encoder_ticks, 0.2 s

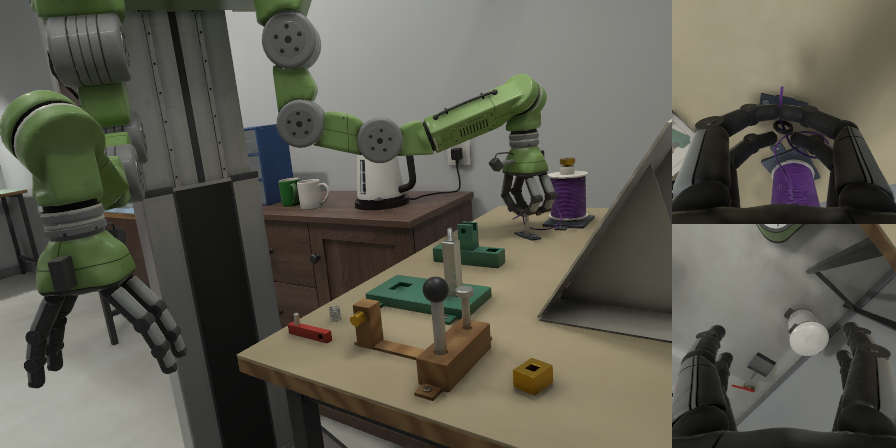R joints 17 -23 83 50 126 141 53, 461 -314 80, 0 0 -100, 57 82 0, 126, tips 18 -74 147, 18 74 147, -18 74 147, -18 -74 147. L joints 51 0 60 47 50 -135 -13, 371 562 50, 0 0 -100, -98 20 0, 0, tips 18 2 132, 18 -11 132, -18 -15 136, -18 16 136. Torso joints 687. Base. Camera 1053 -365 322, -82 52 -22, 55 82 -12
2245,1783,2989,2618,3478,3649,2649,126,18,-74,147,18,74,147,-18,74,147,-18,-74,147,2634,2043,2731,2581,2622,512,1902,0,18,2,132,18,-11,132,-18,-15,136,-18,16,136,687,0,0,2048

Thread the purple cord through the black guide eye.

2245,1783,2989,2618,3478,3649,2649,126,18,-74,147,18,74,147,-18,74,147,-18,-74,147,2634,2043,2731,2581,2622,512,1902,1,18,0,131,18,-8,131,-18,-19,138,-18,19,137,687,0,0,2048
